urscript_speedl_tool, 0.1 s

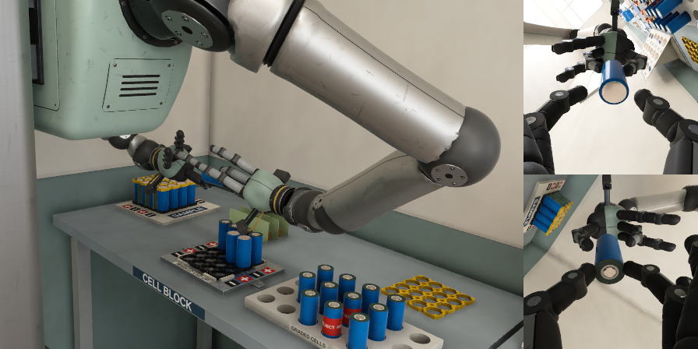R -52 298 1098, -70 -1 71, -49 -71 -50, 25, tips 0 -23 144, 23 78 145, 0 19 146, -23 77 145. L -111 299 1161, 68 -2 -74, 53 71 46, 47, tips 0 33 145, 23 -101 131, 0 -31 147, -23 -102 129. Base. Camera 511, 1 25 97, 100 -5 0

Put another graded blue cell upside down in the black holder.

speedl(in_tool([0.000, 0.000, 0.000, 0.00, 0.00, 0.00]), a=5) # right
rq_move(235) # right
set_thumb([0.000, 0.000, 0.000]) # right
set_index([0.000, 0.000, 0.000]) # right
set_middle([0.000, 0.000, 0.000]) # right
set_ring([0.000, 0.000, 0.000]) # right
speedl(in_tool([0.006, 0.017, 0.024, 0.20, -0.20, 0.04]), a=5) # left
rq_move(167) # left
set_thumb([0.000, -0.034, 0.000]) # left
set_index([0.000, 0.000, 0.000]) # left
set_middle([0.000, 0.024, 0.000]) # left
set_ring([0.000, 0.000, 0.000]) # left
set_base([0.000, 0.000, 0.00])
